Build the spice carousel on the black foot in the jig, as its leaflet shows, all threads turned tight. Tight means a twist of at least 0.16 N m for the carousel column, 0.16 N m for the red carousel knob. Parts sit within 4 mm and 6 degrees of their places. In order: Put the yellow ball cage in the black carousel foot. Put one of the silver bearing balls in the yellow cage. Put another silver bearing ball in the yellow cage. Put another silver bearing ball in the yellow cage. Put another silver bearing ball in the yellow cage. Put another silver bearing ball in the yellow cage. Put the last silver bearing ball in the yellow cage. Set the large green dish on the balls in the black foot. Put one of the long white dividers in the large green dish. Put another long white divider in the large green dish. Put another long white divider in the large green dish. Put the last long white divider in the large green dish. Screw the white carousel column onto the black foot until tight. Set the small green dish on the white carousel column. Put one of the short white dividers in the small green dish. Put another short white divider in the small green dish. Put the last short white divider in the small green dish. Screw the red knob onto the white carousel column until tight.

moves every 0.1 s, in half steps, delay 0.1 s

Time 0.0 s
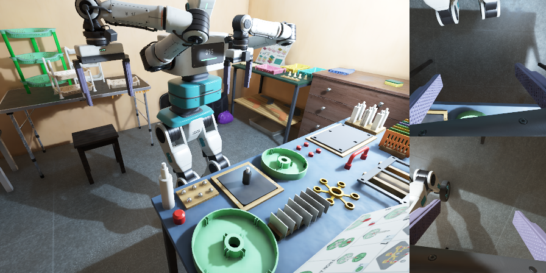C530 R422565422500600499425500434128e495510437 L539576486500600500575500567128e599522529

hold
R500494500 L500494500
R500482500e500482500 L500482500e500482500
R500466500e500464500 L500466500e500464500
R500454500e500456500 L500454500e500456500
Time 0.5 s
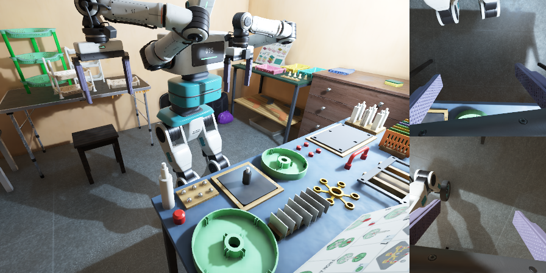C530 R422561422500600499425500434128e495508438 L539573486500600500575500567128e599521529

R500448500e498454502 L500450500e498454500
R500454500e498458500 L500456500e500458500
R500462500e500460500 L500460500e500460500
R500468500e500464498 L500466500e502464500
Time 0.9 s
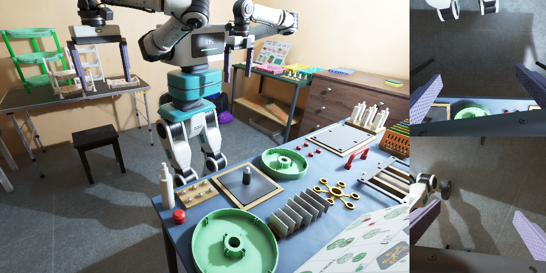C530 R422551422500600499425500434128e494498438 L539563486500600500575500567128e599511529

R500480500e502474498 L500480500e502474500
hold
hold
hold
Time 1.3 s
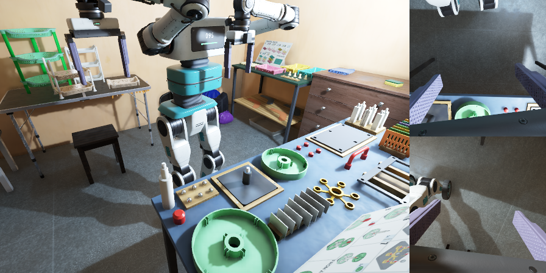C530 R422548422500600499425500434128e495493437 L539560486500600500575500566128e599505529

hold
hold
R500500500 B504500498
B513500492
B526500485
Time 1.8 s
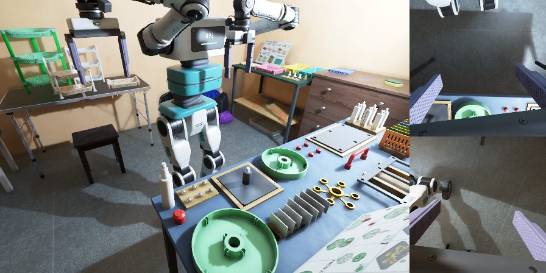C530 R422547422500600499425500434128e495493437 L539559486500600500575500566128e600505528

B538499478
B548499473
B555498468
R500500500 B560498465
